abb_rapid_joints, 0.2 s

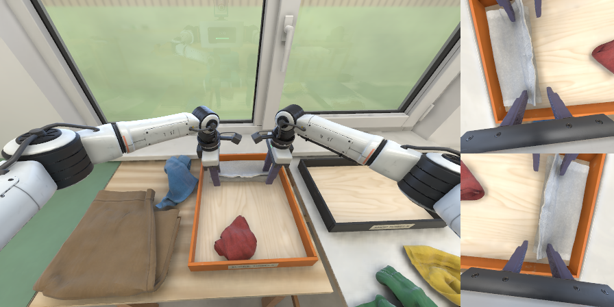R joints 76 25 -79 69 -103 84 -49, 581 -144 46, 7 7 -99, 100 4 7, 50. L joints 84 13 -94 65 -95 77 -35, 573 51 45, 8 -7 -99, -100 -4 -8, 51. Torso joints 293. Base. Head 0 41. Camera 154 0 530, 75 0 -66, 0 -100 0
T_ROB_R: MoveAbsJ [75.7,25.1,-79.3,69.5,-103.3,83.8,-49.5], vmax, fine, tool0;
T_ROB_R: g_MoveTo 49.8;
T_ROB_L: MoveAbsJ [83.8,13.0,-94.0,65.0,-94.8,76.7,-35.3], vmax, fine, tool0;
T_ROB_L: g_MoveTo 50.9;
Set_torso [293.2];
Set_base [0.0,0.0,0.0];
Set_head [0.1,41.2];

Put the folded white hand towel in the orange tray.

T_ROB_R: MoveAbsJ [76.4,24.9,-79.0,69.4,-103.3,84.2,-49.4], vmax, fine, tool0;
T_ROB_R: g_MoveTo 44.1;
T_ROB_L: MoveAbsJ [84.4,13.2,-93.5,64.7,-94.1,77.1,-35.9], vmax, fine, tool0;
T_ROB_L: g_MoveTo 42.9;
